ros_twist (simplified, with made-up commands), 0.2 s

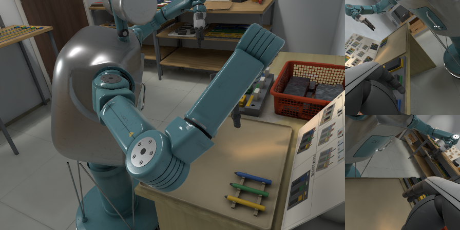R 450 -311 951, -1 -1 -100, -11 99 -1, 96, tips 15 -12 123, 21 106 124, 4 106 125. L 468 387 913, 1 0 -100, 3 100 0, 29, tips 15 -16 124, 15 -77 126, 6 -43 74. Base. Camera 308 -879 1317, -1 84 -54, 99 -5 -9

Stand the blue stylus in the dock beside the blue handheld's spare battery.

right_twist: {linear: {x: 0.000, y: 0.000, z: 0.000}, angular: {x: 0.00, y: 0.00, z: 0.00}}
right_gripper: {position: 0.096}
right_thumb: {thumb_x: 0.000, thumb_y: 0.000, thumb_z: 0.000}
right_index: {index_x: 0.000, index_y: 0.000, index_z: 0.000}
right_middle: {middle_x: 0.000, middle_y: 0.000, middle_z: 0.000}
left_twist: {linear: {x: 0.000, y: 0.000, z: 0.000}, angular: {x: 0.00, y: 0.00, z: 0.00}}
left_gripper: {position: 0.030}
left_thumb: {thumb_x: 0.000, thumb_y: 0.000, thumb_z: 0.000}
left_index: {index_x: 0.000, index_y: 0.000, index_z: 0.000}
left_middle: {middle_x: 0.000, middle_y: 0.000, middle_z: 0.000}
cmd_vel: {linear: {x: -0.002, y: -0.001}, angular: {z: 0.00}}
